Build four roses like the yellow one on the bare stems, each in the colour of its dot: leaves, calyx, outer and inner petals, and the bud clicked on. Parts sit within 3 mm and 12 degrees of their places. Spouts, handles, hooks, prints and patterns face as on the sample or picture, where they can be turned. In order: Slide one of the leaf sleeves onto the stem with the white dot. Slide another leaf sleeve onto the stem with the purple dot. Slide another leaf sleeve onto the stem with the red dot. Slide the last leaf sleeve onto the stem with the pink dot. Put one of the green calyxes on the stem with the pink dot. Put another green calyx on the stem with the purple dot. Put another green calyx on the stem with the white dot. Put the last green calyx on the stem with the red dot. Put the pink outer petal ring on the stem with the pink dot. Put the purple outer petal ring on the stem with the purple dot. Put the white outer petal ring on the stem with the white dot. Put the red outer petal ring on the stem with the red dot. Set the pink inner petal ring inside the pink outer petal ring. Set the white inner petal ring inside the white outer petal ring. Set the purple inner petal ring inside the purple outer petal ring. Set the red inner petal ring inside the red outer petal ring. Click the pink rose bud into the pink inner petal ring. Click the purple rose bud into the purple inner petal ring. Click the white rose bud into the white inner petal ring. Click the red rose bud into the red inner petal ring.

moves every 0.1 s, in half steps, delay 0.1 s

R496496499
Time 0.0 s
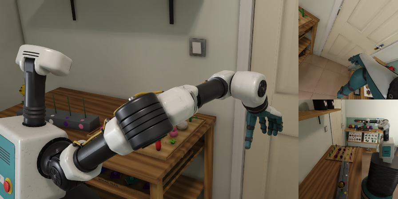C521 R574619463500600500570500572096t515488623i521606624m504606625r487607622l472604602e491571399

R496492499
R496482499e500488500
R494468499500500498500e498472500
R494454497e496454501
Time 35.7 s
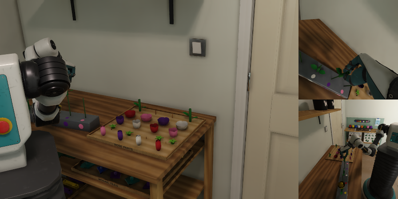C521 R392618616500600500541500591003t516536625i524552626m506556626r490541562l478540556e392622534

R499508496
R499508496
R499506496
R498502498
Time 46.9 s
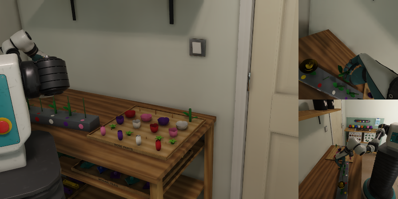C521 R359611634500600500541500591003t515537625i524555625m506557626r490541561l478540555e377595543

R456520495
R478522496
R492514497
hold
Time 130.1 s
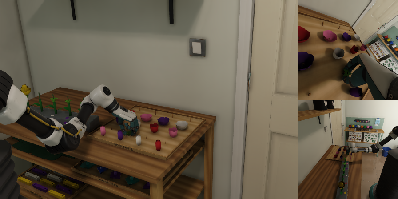C521 R467668577500600500600500507013t515530625i524558626m506559626r490540566l478539559e415632500

Rr500500497l501500497
R498492498t501509498i499495499m500496499
R498478498r500500497
R498454498m500496499r500500497l500501498
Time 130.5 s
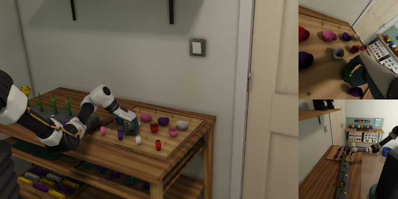C521 R467668577500600500600500507010t515533625i524558626m506558625r490540563l479539557e415632499

R496430499500498500500
R487420504500492500500
R472422510500486500500r500501499l500501499
R450430518500480500500
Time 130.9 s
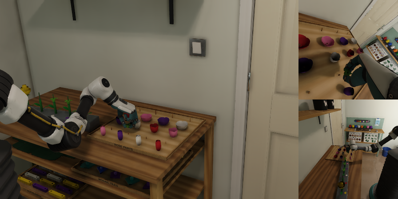C521 R466655577500600500599500510009t515533625i524557626m506557626r490540561l479540555e416630502

R430436529500474500500
R415440535500468500500
R413442536500464500500
R413444534500462500500
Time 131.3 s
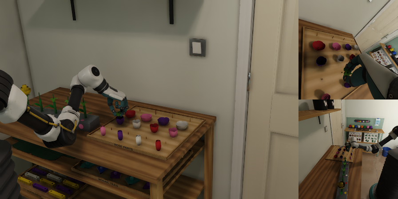C521 R455644582500600500597500526009t515533625i524557626m506557626r490541560l479541554e410629505

R420446533500464500500
R422448532500464500500
R422448532500462500500
R422456532500462500500
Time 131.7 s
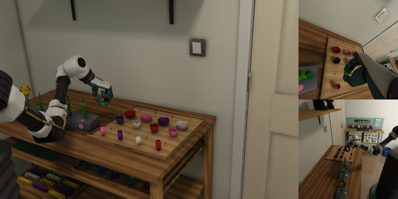C521 R438633590500600500587500550009t515533625i524557626m506557626r490541560l479541554e400627511

R415462535502462500500
R411474536502462500500
R404486539500462500500
R402496541500464500500
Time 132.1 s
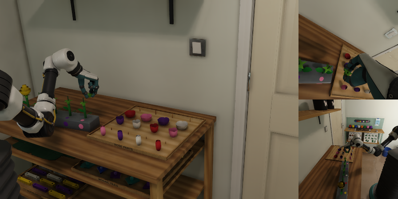C521 R422626597501600500570499571009t515533625i524557626m506557626r490541560l479541554e389624515

R398496542500466500500
R402498541500470502500t500506498
R411496536502474502500
R426498528502482500500
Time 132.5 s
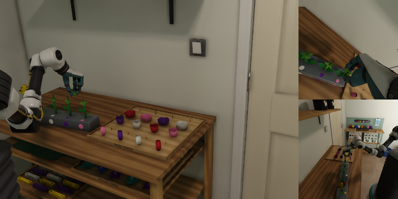C521 R402626605501600499551500586009t515533625i524557626m506557626r490541560l479541554e377620518

R448496520502488500500
R470496509
R489496502500498500500
hold
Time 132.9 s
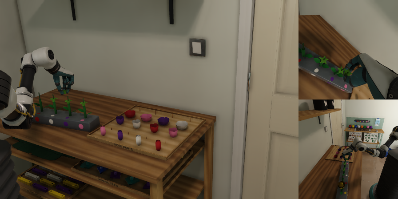C521 R391626610500600500543500590009t515533624i524557626m506557625r490541560l479541554e371617519

hold
hold
B501500501
B506499511
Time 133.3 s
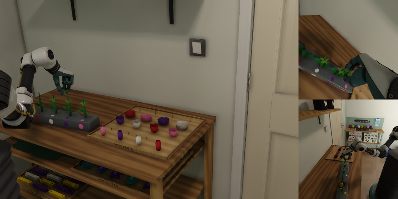C521 R391626610500600500543500590009t515533624i524557626m506557625r490541560l479541554e371617519

B515497529
B525495546
B530494554
B529494553
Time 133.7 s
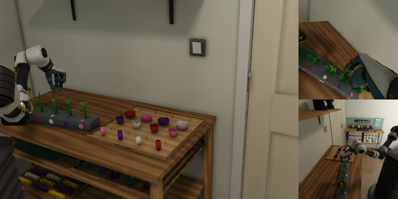C521 R377625620500600500534499594009t515533624i524557626m506557625r490541560l479541554e367617527

B522495541
B512497522
hold
hold
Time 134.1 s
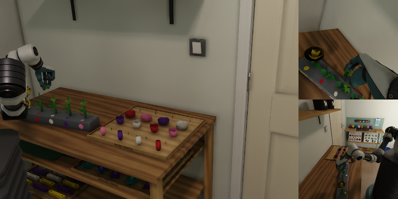C521 R361627633501600499524500597009t515533624i524557626m506557625r490541560l479541554e360617539

hold
hold
hold
hold
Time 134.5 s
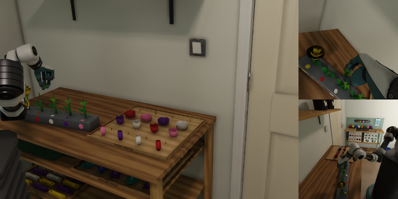C521 R362626632500600500524500597009t515533624i524557626m506557625r490541560l479541554e360617539

hold
hold
hold
hold
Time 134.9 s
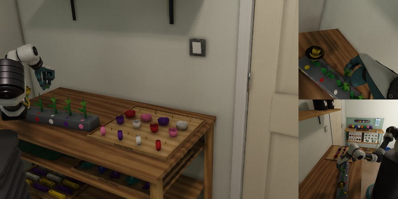C521 R362626632500600500524500597009t515533624i524557626m506557625r490541560l479541554e360617539

R488494500500498500500
R477492502500494500500
R461490506500486500500
R455492505500482500500
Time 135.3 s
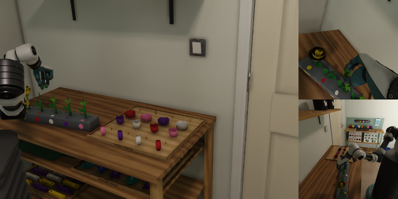C521 R359626632500600500522500598009t515533624i524557626m506557625r490541560l479541554e359616539

R459502503500486500500
R469514503502490500500
R482518501
R492514499
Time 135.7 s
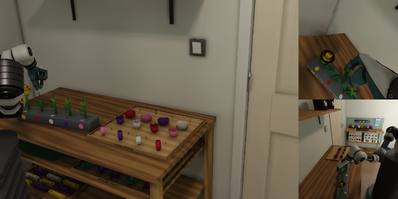C521 R352627634500600500512500599009t515533624i524557626m506557625r490541560l479541554e356614539

R498506498
R498500498
hold
hold
hold
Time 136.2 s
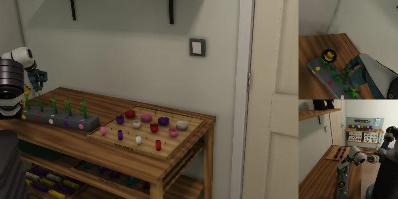C521 R351629634500600501512499599009t515533624i524557626m506557625r490541560l479541554e356615538

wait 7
R498498498
R500500500
R500504500
R500508498
R498510498
R498508498
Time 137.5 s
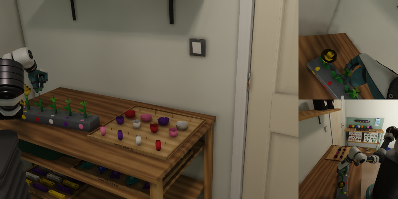C521 R351630634500600500512500599009t515533624i524557626m506557625r490541560l479541554e357616538

R498508498
R498510498
R498510498
R498508498
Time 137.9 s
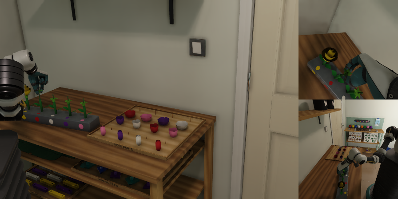C521 R351633634500600501512499599009t515533624i524557626m506557625r490541560l479541554e357616537

R499508496
R499510496
R498510498
R498508498
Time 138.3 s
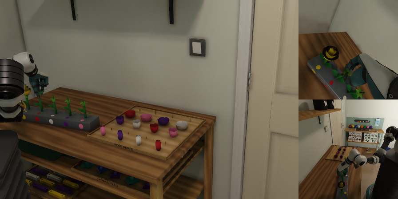C521 R351636634500600501512499599009t515533624i524557626m506557625r490541560l479541554e357618536

R498508498
R496508497
R496510497
R498508498
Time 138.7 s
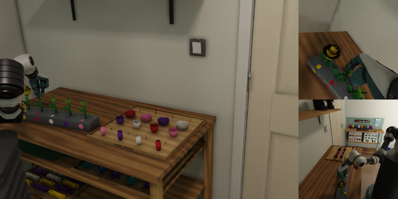C521 R351638634500600501512499599009t515533624i524557626m506557625r490541560l479541554e357618536

R498508498
R498508498
R498508498
hold
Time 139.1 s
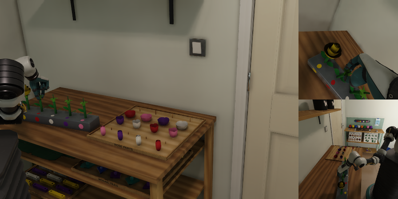C521 R351641634500600500512500599009t514533624i524557626m506557625r490541560l479541554e357619535

hold
hold
Rt501503499i500498499m500499499
R498498498t500499500i500499500m500499500
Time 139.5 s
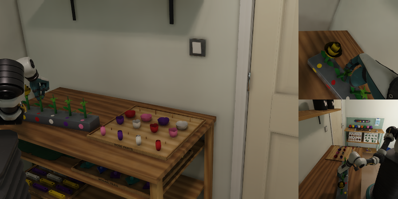C521 R351641634500600501512499599009t514533624i524557626m506557625r490541560l479541554e357619535

Rt500498500i500502500m500502500
Rt500496500i500505500m500505500
Rt500490500i501515500m500513500r500500502l500499501
Rt500479500i499523499m500523500r500499503l500499503
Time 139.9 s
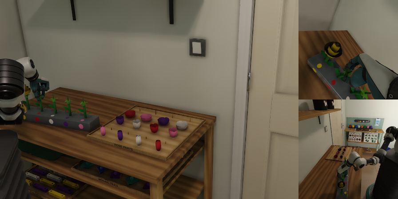C521 R351641634500600500512499599013t514531624i524559626m506559625r490541560l479541554e358620535

Rt500476500i499525500m500525500l500499504
Rt501483500i499518500m500519500r500499503
Ri500509500
Rr500500502l501500501
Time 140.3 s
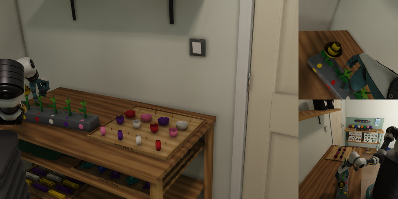C521 R351641634500600500512499599063t515507625i523585626m506585625r491540563l478539558e358620535

hold
Rl500500501
Rr499500501
R498494498
R498482498r500500501
R498466498
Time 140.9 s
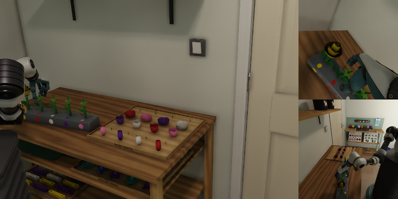C521 R351641634500600500512500599068t515505625i523588626m506589625r490540566l478539559e357620535

R498442498
R503430496
R515432494
R532450491498502500500
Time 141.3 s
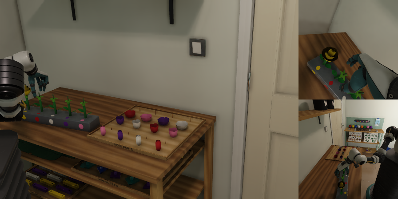C521 R352632634500600501512499599068t515505625i523588626m506589625r490540566l478539559e357616537

R559470487498504500500
R584486483500506500500
R611496480500508500500
R626498476500510500500
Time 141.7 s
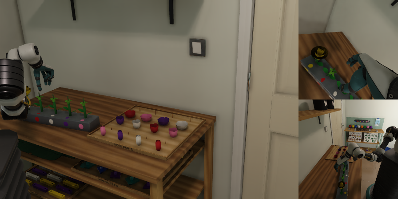C521 R365625632500600500515500599068t515505625i523588626m506589625r490540566l478539559e366619540

R634500473500512498500
R636498474500514498500
R636498474500514500500
R636498476500514500500
